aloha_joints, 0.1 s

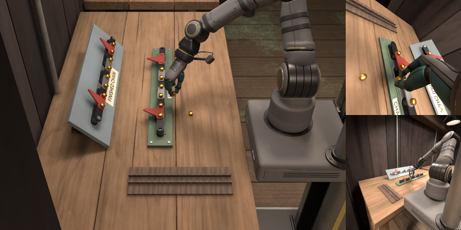R joints 90 36 60 118 10 34 -87, 414 -141 76, 1 0 -100, 76 65 0, 3, tips 13 28 105, 13 50 106, 6 37 54. Torso joints 580. Base. Camera 416 975 984, 0 -74 -67, -100 0 0
[1.567, 0.631, 1.041, 2.051, 0.176, 0.596, -1.513, 0.04, 0.013, 0.028, 0.105, 0.013, 0.050, 0.106, 0.006, 0.037, 0.054, 0.580, 0.000, 0.000, 0.000]

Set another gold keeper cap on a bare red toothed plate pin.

[1.516, 0.692, 0.940, 1.828, 0.124, 0.732, -1.485, 0.00, 0.014, 0.036, 0.103, 0.014, 0.042, 0.104, 0.006, 0.037, 0.054, 0.580, 0.000, 0.000, 0.000]
